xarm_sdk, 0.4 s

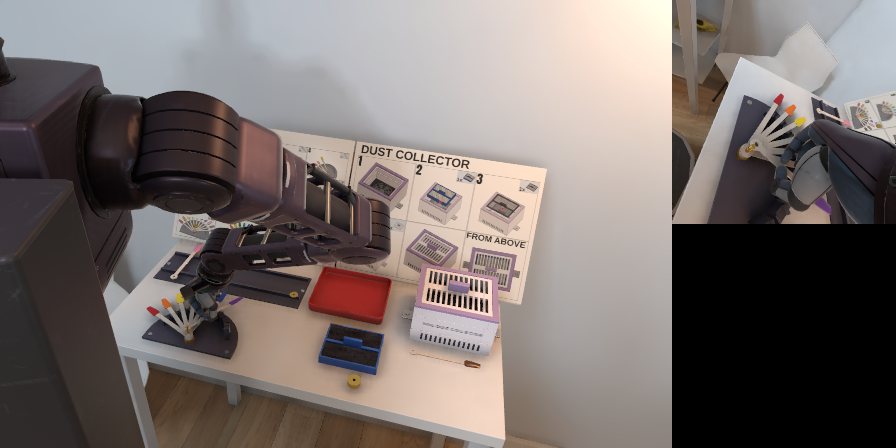R 363 -89 28, -14 -13 -98, 72 66 -19, 0, tips 15 31 90, 16 47 91, 6 36 56, -8 33 50, -17 32 46. Base. Camera -359 -264 722, 83 -8 -55, -7 -100 5
arm.set_servo_cartesian([363.1, -88.8, 27.8, -168.9, -0.2, 132.4])
arm.set_gripper_position(0)
arm.move_thumb(14.8, 30.8, 90.5)
arm.move_index(15.7, 47.3, 91.5)
arm.move_middle(5.7, 36.3, 55.6)
arm.move_ring(-7.8, 33.0, 50.1)
arm.move_little(-17.0, 32.0, 45.7)
base.move(0.0, 0.0, 0.0)

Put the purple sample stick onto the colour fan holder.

arm.set_servo_cartesian([363.4, -88.5, 39.8, -172.2, 0.1, 132.4])
arm.move_thumb(15.4, 36.0, 87.9)
arm.move_index(16.5, 42.5, 89.1)
arm.move_middle(5.7, 36.3, 55.5)
arm.move_ring(-8.0, 33.3, 50.1)
arm.move_little(-17.0, 32.3, 45.5)
base.move(0.1, -0.1, 0.0)
